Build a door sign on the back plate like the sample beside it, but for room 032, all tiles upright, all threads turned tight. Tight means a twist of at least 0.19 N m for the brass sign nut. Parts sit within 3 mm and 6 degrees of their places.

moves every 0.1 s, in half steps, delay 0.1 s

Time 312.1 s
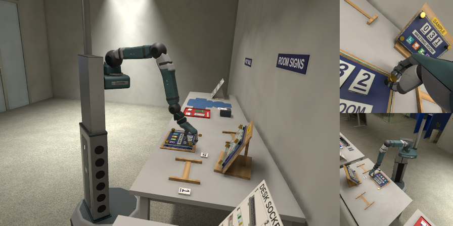C516 R542634571500600500590500456017t515529624i523563625m506561624e487498594

R497500504t501508498m500498499
R496500501
R496498499
R499498496
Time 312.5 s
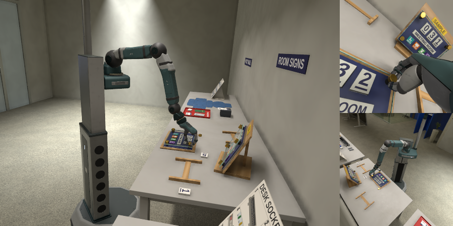C516 R542634571500600500590500456017t515530624i523563626m506560624e487498594

R501500496
hold
R502502500
R502502502
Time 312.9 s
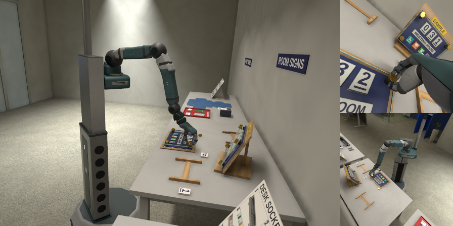C516 R542634571500600500590500455017t515530624i523563626m506560624e487499594

hold
hold
Rt502510498i500495498m500498499
Rt502511497m500497499
